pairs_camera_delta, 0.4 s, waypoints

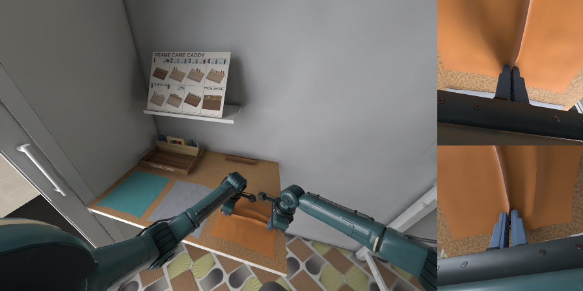R 215 335 609, -16 80 58, 33 -52 79, 6. L 32 300 662, -17 79 59, -34 52 -79, 2. Base. Head 18 33. Camera 628, 0 -84 -55

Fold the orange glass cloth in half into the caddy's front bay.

R: position x=+1 y=-11 z=-9 rotation rx=+2.3 ry=+0.8 rz=-0.4 grip=-6 | L: position x=+0 y=-13 z=-9 rotation rx=+2.3 ry=+0.3 rz=-0.5 grip=-1
